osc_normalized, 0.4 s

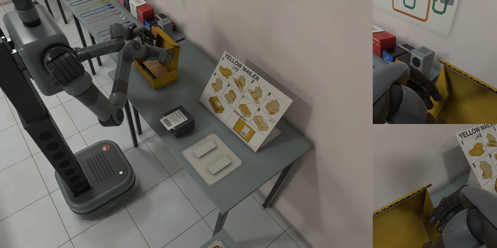R 587 -25 176, 56 48 -67, 63 -77 -3, 25, tips 17 27 124, 26 69 124, 6 67 125, -14 68 121. L 586 109 176, 58 -46 -68, -60 -80 3, 25, tips 17 -27 123, 26 -69 124, 6 -67 124, -14 -67 121. Base. Camera -12 -1083 1125, 35 50 -79, 83 -56 1

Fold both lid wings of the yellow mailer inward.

[-0.032, -0.098, 0.002, -0.001, 0.000, -0.007, 0.44, 0.000, -0.007, -0.006, 0.000, 0.000, 0.001, 0.000, 0.014, 0.000, 0.002, 0.006, 0.000, -0.035, 0.102, 0.002, 0.000, 0.000, 0.000, 0.44, 0.000, 0.014, 0.001, 0.000, -0.008, 0.001, 0.000, -0.012, 0.000, 0.002, -0.013, -0.001, 0.000, 0.000, 0.000]
